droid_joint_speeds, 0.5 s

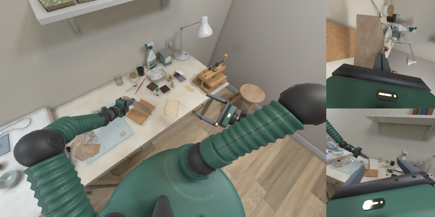R joints 104 33 1 132 59 93 -7, 241 -419 1097, 95 32 -7, 32 -88 34, 110. L joints -4 55 20 97 112 32 112, 594 -161 952, 39 -79 -47, 21 -43 88, 2. Torso joints 668. Base. Camera 87 -43 1639, 41 -31 -86, -60 -80 0

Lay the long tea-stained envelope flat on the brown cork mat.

[0.00, -0.01, 0.00, 0.01, 0.00, 0.00, -0.01, 0.00, -0.14, 0.32, -0.02, -0.47, -0.51, 0.01, 0.42, 1.00, 0.000, 0.000, 0.000, 0.000]
